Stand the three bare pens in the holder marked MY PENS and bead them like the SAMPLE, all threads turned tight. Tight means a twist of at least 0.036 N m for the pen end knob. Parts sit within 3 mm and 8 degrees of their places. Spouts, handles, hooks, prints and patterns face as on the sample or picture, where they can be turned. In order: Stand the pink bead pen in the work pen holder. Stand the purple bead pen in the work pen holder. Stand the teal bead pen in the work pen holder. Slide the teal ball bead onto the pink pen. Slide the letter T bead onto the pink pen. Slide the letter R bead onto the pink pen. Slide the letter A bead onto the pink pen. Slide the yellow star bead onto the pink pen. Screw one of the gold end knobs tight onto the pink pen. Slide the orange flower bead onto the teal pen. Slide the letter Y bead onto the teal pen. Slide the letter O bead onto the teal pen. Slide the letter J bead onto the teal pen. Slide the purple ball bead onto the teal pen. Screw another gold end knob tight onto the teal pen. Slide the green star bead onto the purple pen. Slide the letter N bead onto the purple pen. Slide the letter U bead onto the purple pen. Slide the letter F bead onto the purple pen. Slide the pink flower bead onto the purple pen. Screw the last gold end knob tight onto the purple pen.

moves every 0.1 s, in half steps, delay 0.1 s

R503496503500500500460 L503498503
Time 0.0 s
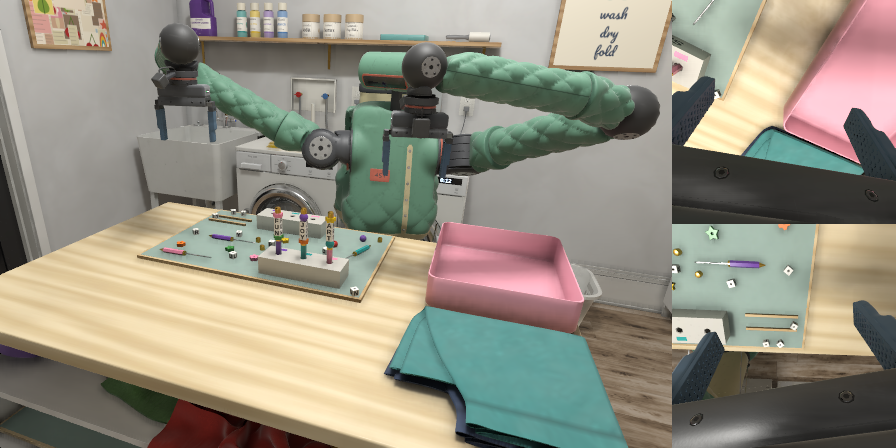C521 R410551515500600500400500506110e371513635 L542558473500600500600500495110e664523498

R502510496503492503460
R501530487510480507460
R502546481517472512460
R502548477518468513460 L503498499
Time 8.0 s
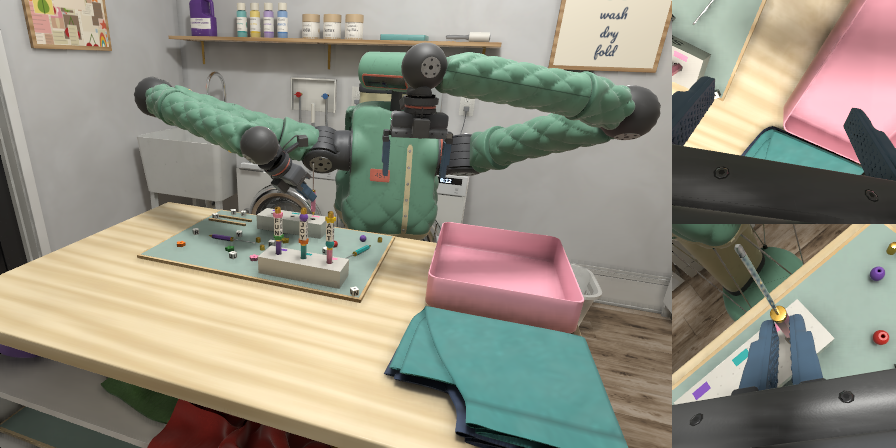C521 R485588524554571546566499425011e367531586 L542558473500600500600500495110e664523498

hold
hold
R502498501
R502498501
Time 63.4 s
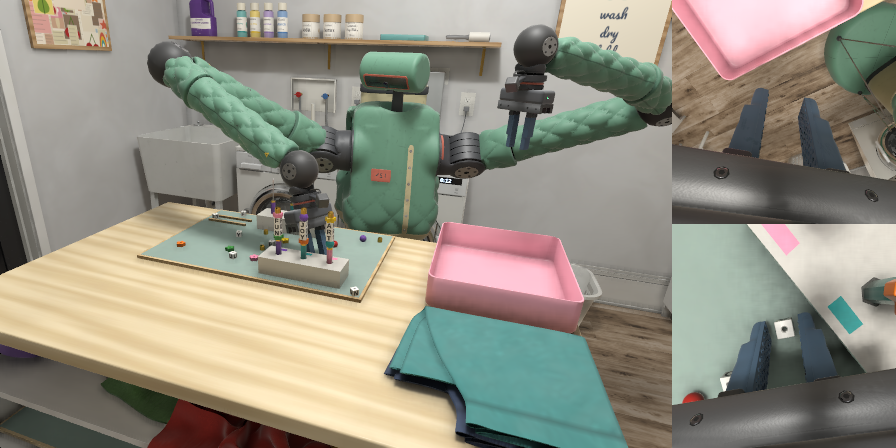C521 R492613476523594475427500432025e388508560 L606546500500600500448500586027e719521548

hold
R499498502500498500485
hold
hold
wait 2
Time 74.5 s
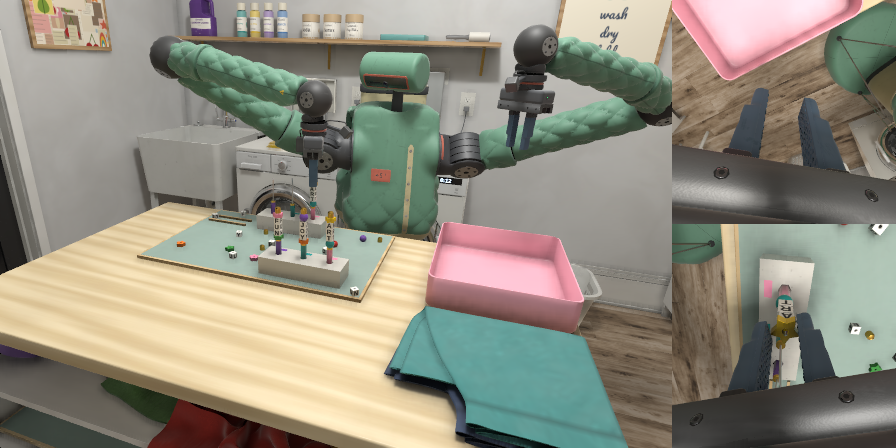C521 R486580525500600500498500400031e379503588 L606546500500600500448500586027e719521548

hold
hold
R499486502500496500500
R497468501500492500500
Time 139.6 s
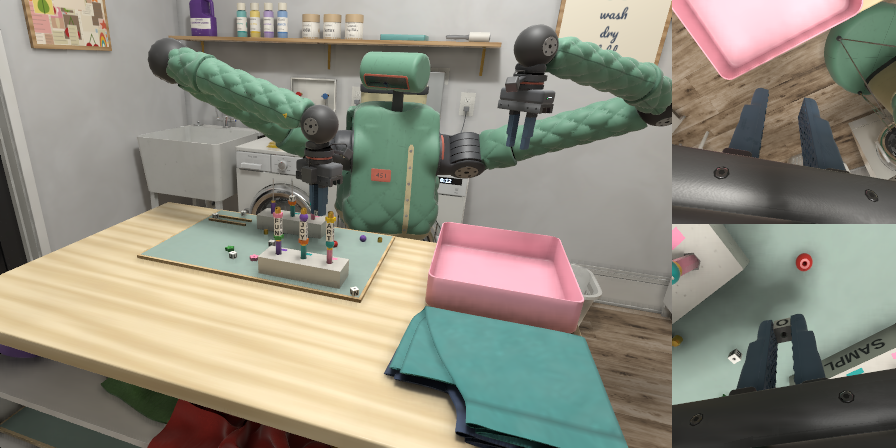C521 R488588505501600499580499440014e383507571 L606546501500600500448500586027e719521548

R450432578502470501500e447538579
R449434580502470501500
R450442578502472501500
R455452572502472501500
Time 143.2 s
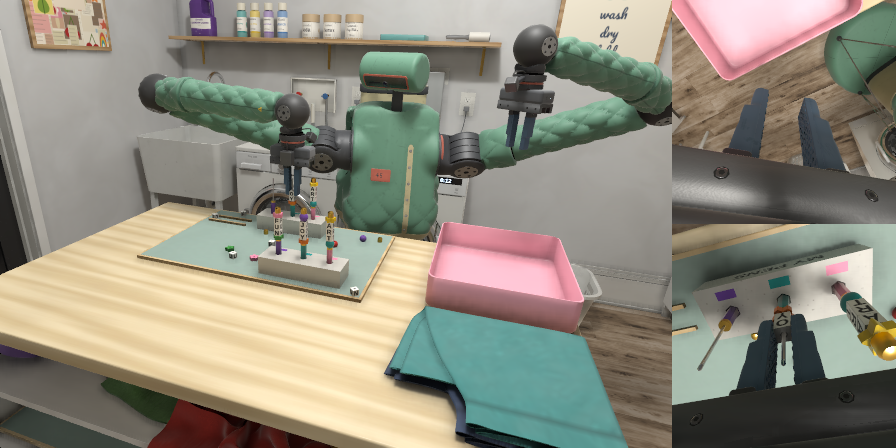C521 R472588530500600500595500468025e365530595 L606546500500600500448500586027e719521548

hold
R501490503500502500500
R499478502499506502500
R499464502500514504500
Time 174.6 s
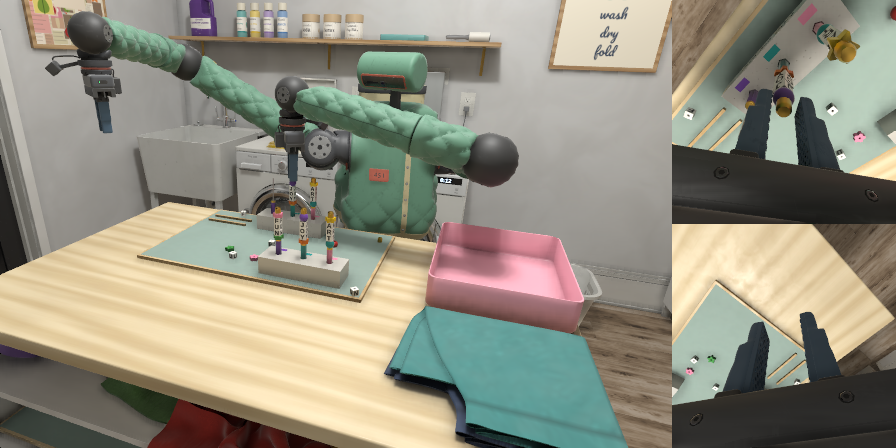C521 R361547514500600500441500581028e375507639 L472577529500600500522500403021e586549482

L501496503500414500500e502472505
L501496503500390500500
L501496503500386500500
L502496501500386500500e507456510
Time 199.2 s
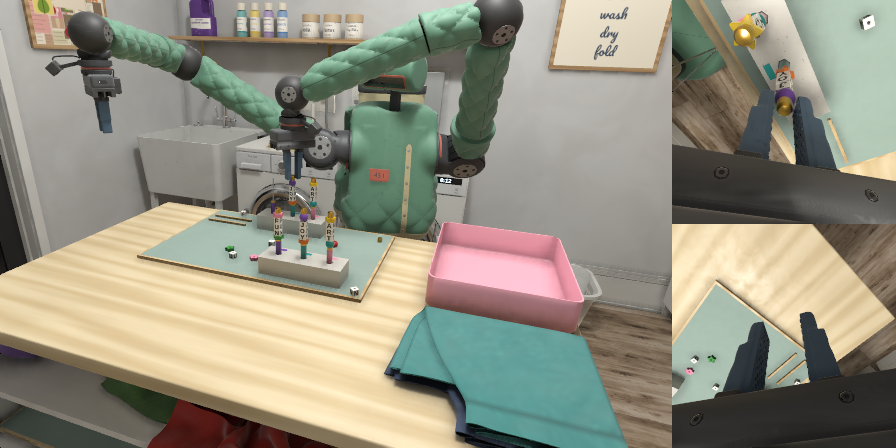C521 R361547514500600500441500581028e375507639 L472577529500600500416500446012e591476521

L502498501
hold
L502498501500524500505
L501498503500568500500
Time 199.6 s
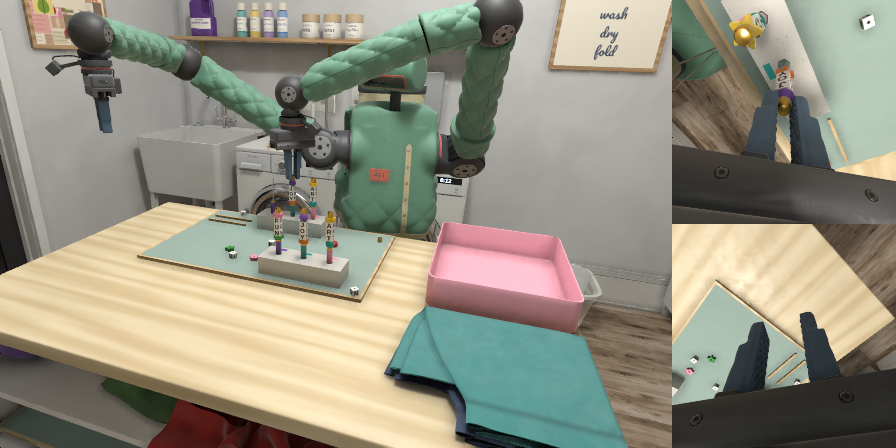C521 R361547514500600500441500581028e375507639 L472577529500600500415500447012e591477520

L504498502500602500500
L504498502500614500500
L504498502500618500500
L501498503500616500500
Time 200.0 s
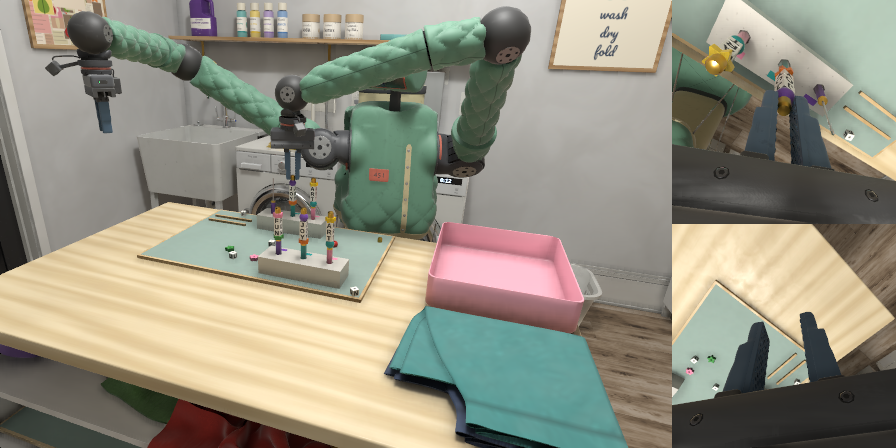C521 R361547514500600500441500581028e375507639 L472577529500600500401500514012e594491507

L500498504500618500500
L503498503500616500500
L503498503500616500500e488572458
L504498502500618500500
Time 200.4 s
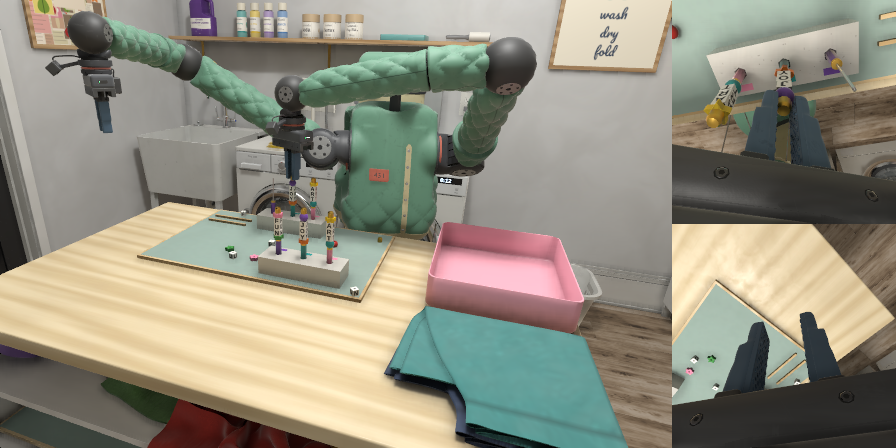C521 R361547514500600500441500581028e375507639 L472577529500600500443500583012e594506496

L501498503500616500500
L501498503500616500500
L501498503500616500500
L503498503500616500500e483564475
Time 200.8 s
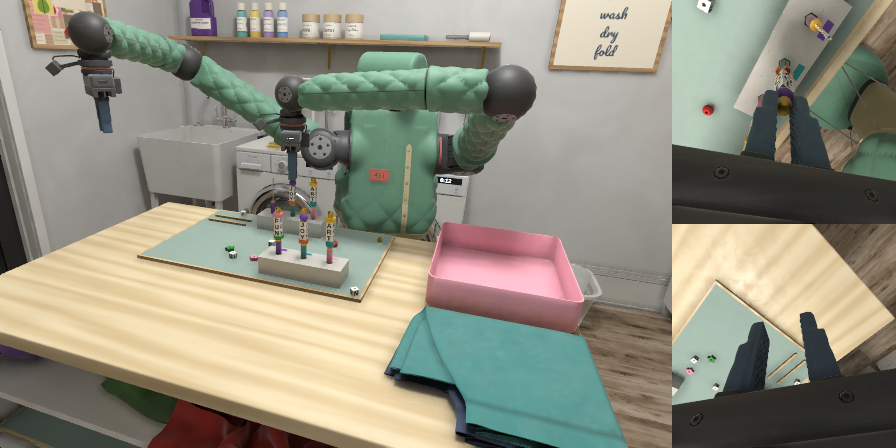C521 R361547514500600500441500581028e375507639 L472577529500600500522500598012e592520490

L503498503500616500500
L503498503500616500500
L504498502500616500500
L502498501500618500500
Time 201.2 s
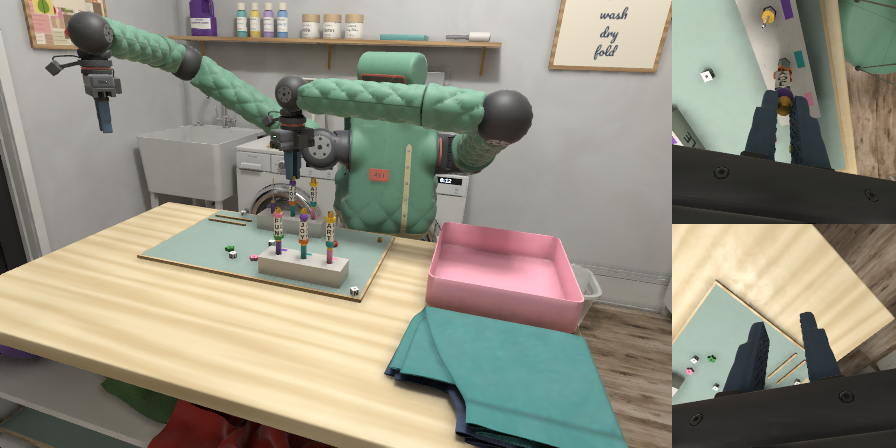C521 R361547514500600500441500581028e375507639 L472577529500600500587500550012e590532485

L502498501500614500500e479550488
L501498503498616499500
L503498503498616499500
L503498503500618500500
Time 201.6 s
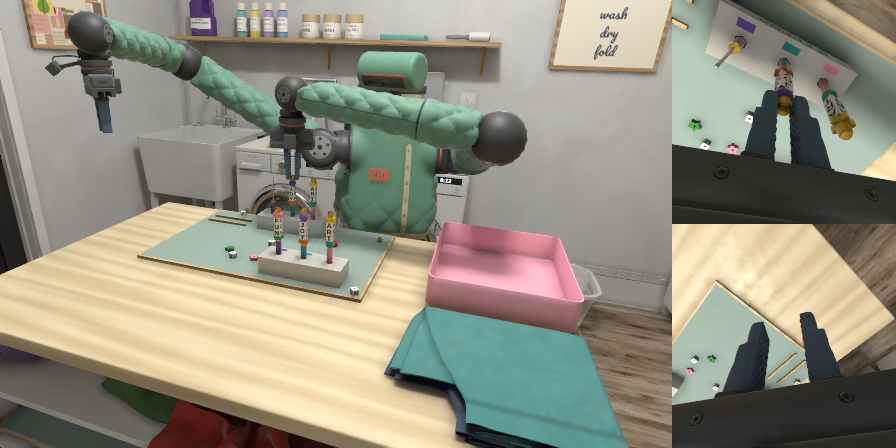C521 R361547514500600500441500581028e375506639 L472577529500600500595500470012e588541483

L502498501500614500500
L502498501500618500500
L503498503500616500500
L503498503500618500500
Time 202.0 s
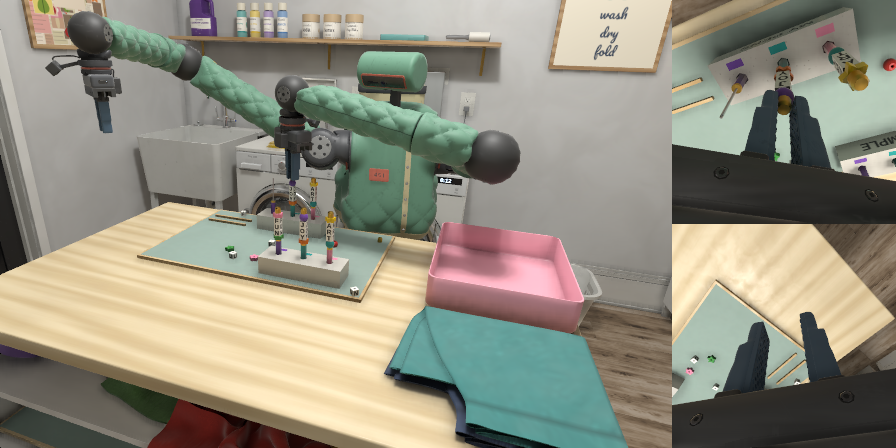C521 R361547514500600500441500581028e375506639 L472577529500600500544500410012e585551482

L504498502498592499500
L502498501500550500500
hold
hold
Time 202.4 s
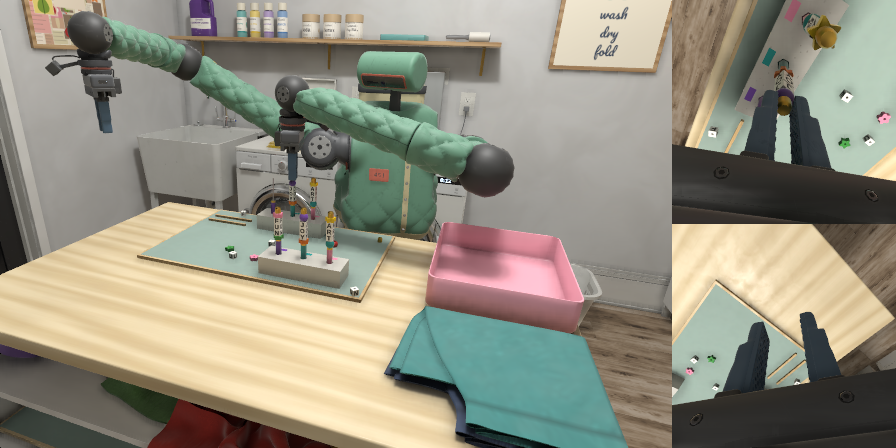C521 R361547514500600500441500581028e375506639 L472577529500600500493500400012e584555481

hold
L503498503498474499500e512444508
L503498503498450499500e517426510
L503496503499458502500
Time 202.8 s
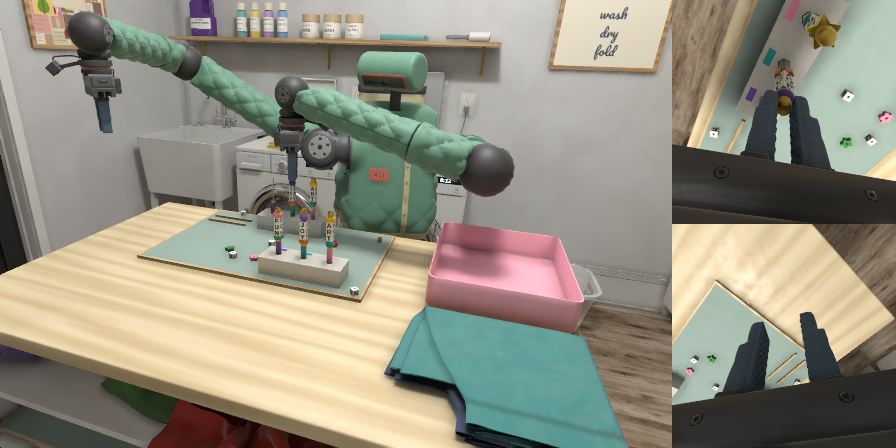C521 R361547514500600500441500581028e375507639 L472577529501600500504500400012e586546482

hold
L502498501
hold
hold
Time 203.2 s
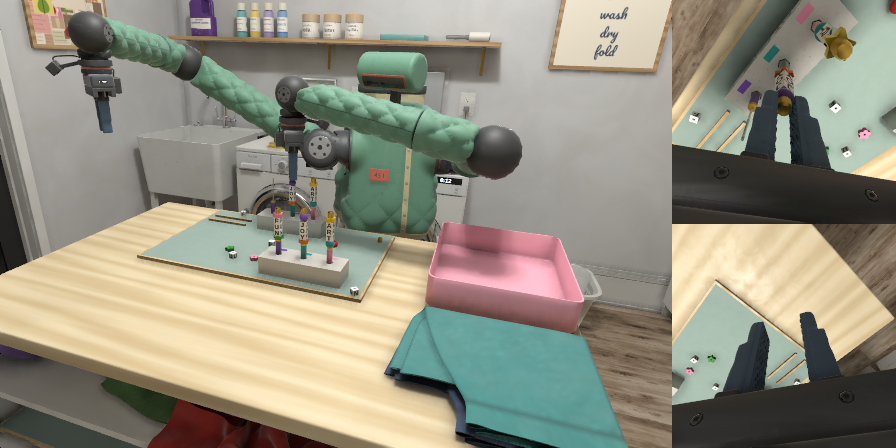C521 R361547514500600500441500581028e375507639 L472577529500600500517500401012e587545482

L501496503500494500500
L501496503500488500500
hold
hold
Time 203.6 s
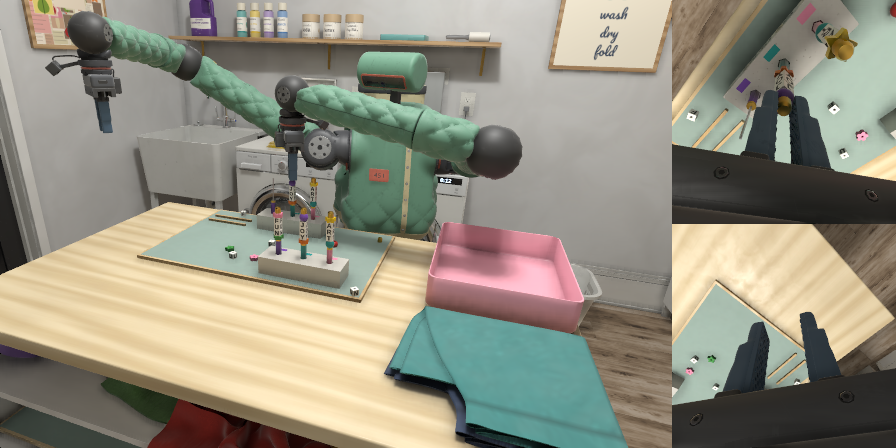C521 R361547514500600500441500581028e375507639 L472577529500600500522500402012e587544483

hold
L504498502500500500522
hold
hold
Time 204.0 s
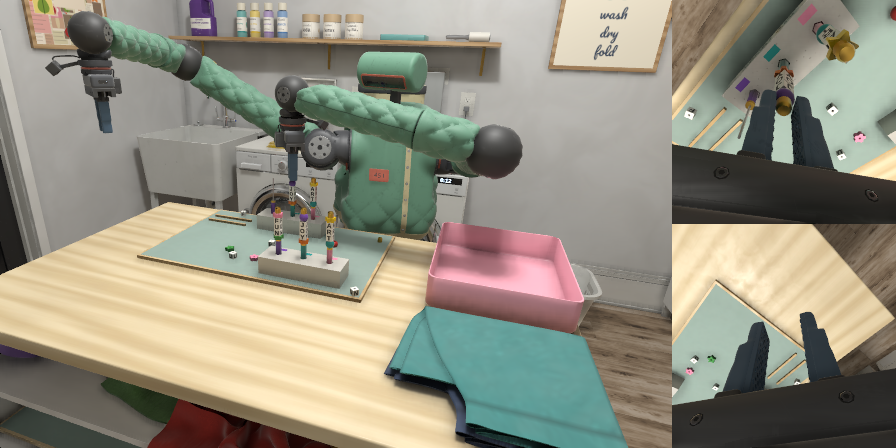C521 R361547514500600500441500581028e375507639 L472577529500600500522500402034e587544482

hold
L501488503500496500500
L501474503500492500500
L497462497498484499500e493462510
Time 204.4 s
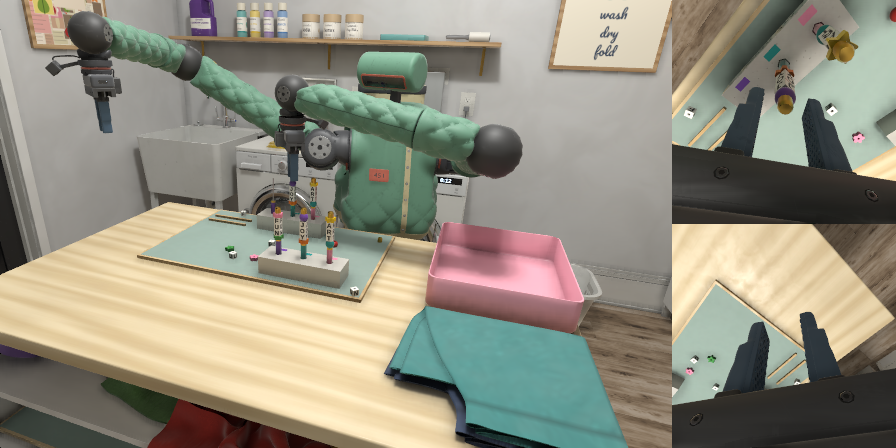C521 R361547514500600500441500581028e375507639 L472575529500600500524500403034e587543483

L490458489498474499500e498432519
L480468480500466500500e495430522
L473492473499464502500
L472508470499464502500
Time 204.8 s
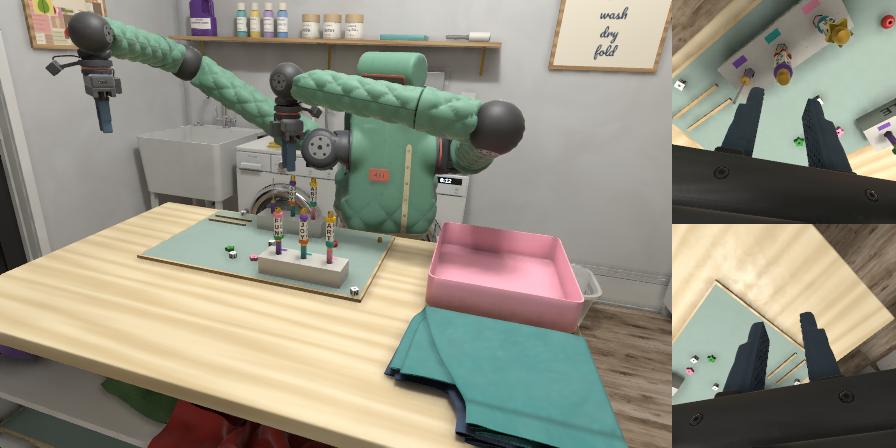C521 R361547514500600500441500581028e375507639 L468570525500600500545500411034e587531486

L478514475500464500500
L483514479500464500500
L482518481499464502500
L479524479499462502500
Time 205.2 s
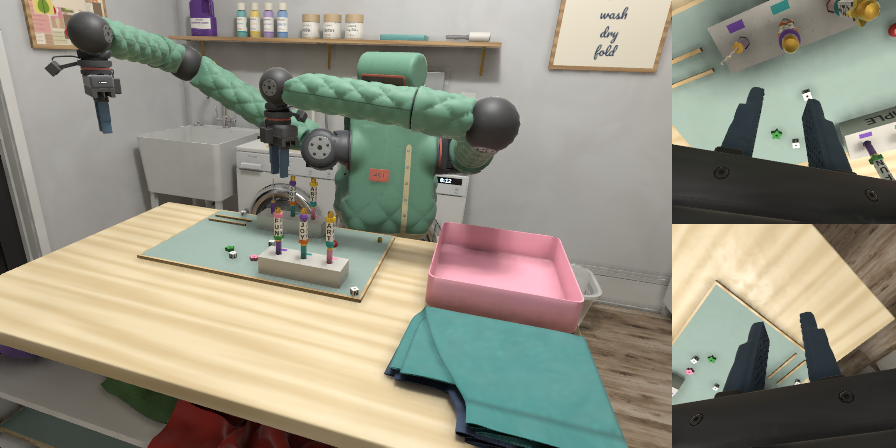C521 R361547514500600500441500581028e375507639 L463574520500600500566500425034e585531487

L476528476500462500500
L471534472500462500500
L467542466500462500500
L465544465499464502500
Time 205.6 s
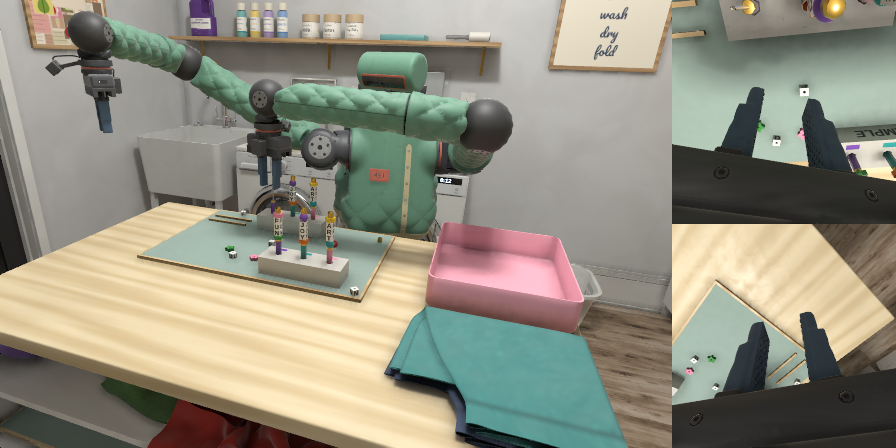C521 R361547514500600500441500581028e375507639 L457581514501600500584500446034e580533487

L466546463499462502500e465516504
L465546465500462500500e460516506
L465544465500462500500e458522505
L464546462497462501500
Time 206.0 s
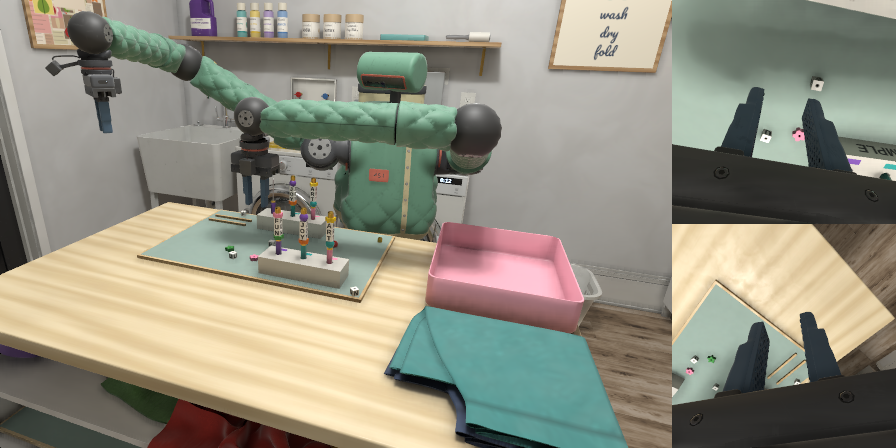C521 R361547514500600500441500581028e375507639 L449592506501600501595500470034e575535488

L464546462497464501500e457538503
L466546463499462502500e454552499
L465546465500462500500e455550502
L465546465500464500500
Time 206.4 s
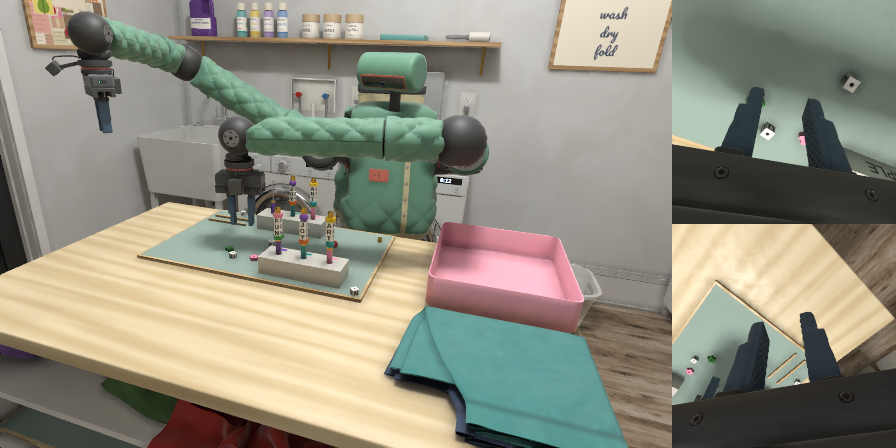C521 R361547514500600500441500581028e375506639 L442602498501600501600499497034e568542488

L467542466497466501500
L477528477499474502500
L490514489
hold
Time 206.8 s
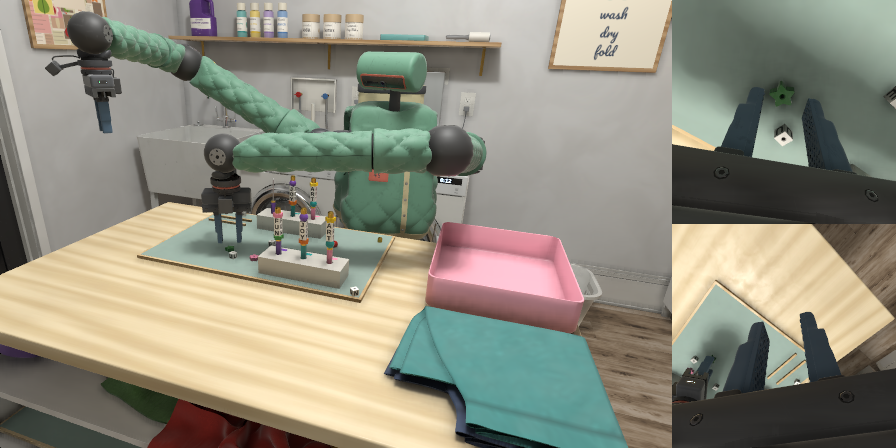C521 R361547514500600500441500581028e375506640 L436609493500600501599499515034e563546489

hold
hold
hold
L501508503
L501520503498502499500
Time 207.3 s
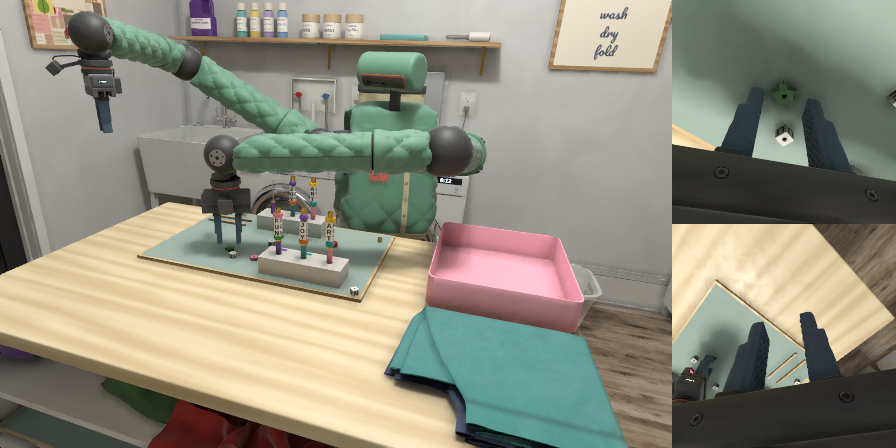C521 R361547514500600500441500581028e375506639 L436609493500600500599500515034e563547489

L501522503
L502516501
L502508501
hold
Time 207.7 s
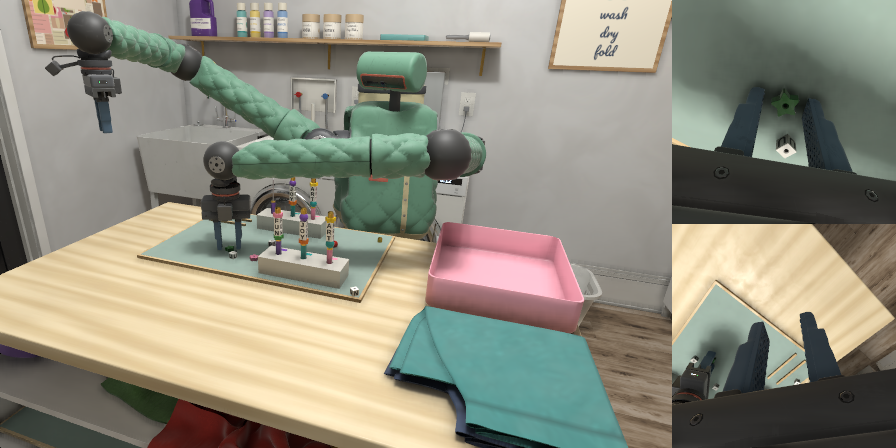C521 R361547514500600500441500581028e375506639 L436613493501600500599499514034e563548489

L503498503
hold
L502498501499500502484
hold
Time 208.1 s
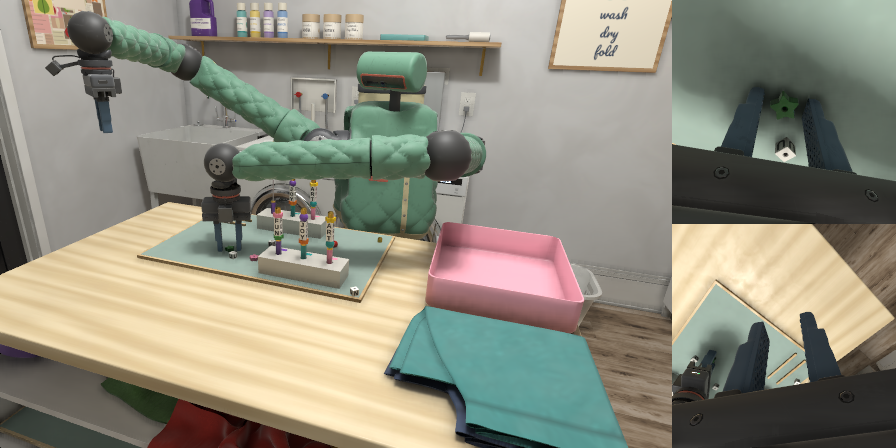C521 R361547514500600500441500581028e375506639 L436614493501600500599499514034e563548489

hold
hold
L503494503
L503480503500498500500
L504462502500494500500
